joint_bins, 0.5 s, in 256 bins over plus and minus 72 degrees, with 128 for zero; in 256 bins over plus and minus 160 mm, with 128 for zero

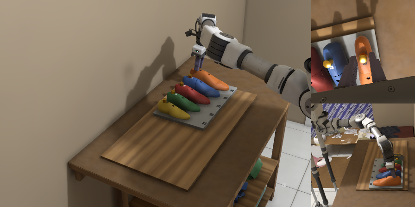R joints 11 101 107 59 80 77 -65, 793 -420 108, 17 -2 -99, -6 -100 1, 24. Torso joints 633. Base. Camera 199 1065 928, 41 -74 -54, -89 -46 -4

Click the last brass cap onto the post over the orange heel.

131 137 123 130 123 137 124 139 128 128 128 128
